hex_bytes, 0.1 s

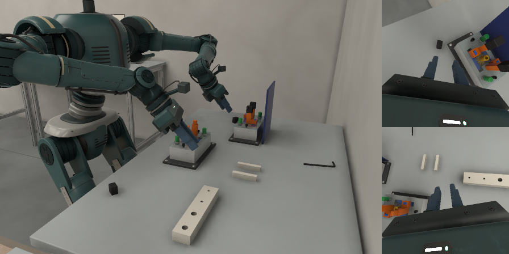R 8 322 737, 64 77 -6, -8 0 -100, 23. L 143 355 1168, 53 80 27, 45 0 -89, 36. Base. Camera 438, 0 35 94, 100 -1 0

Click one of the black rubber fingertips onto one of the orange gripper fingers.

800800800800800800CA58367CB8838438187A2AC5800800800
